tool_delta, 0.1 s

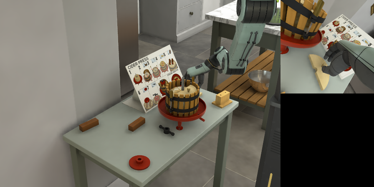R 271 1017 1822, -18 98 -1, -98 -18 -3, 28, tips 19 33 149, 31 79 150, 8 80 150, -13 48 80. Base. Camera 1072, -1 49 87, 100 2 0

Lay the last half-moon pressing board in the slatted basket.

R500498513500500500501t500500500i500500500m500500500r500500500 B500500500
